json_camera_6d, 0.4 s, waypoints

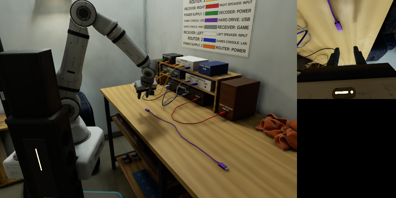R -31 -17 1157, -18 57 80, -93 16 -33, 38. Base. Camera 491, -3 -93 -36
{"arm": {"position": [-0.031, -0.017, 1.157], "rotation": [0.318, 0.802, -0.506, -0.931, 0.165, -0.325], "gripper": 0.038}, "base": [0.000, 0.000, 0.000]}

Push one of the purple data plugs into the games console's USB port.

{"arm": {"position": [-0.012, 0.001, 1.171], "rotation": [0.405, 0.782, -0.473, -0.881, 0.195, -0.432], "gripper": 0.038}, "base": [0.000, 0.000, 0.000]}
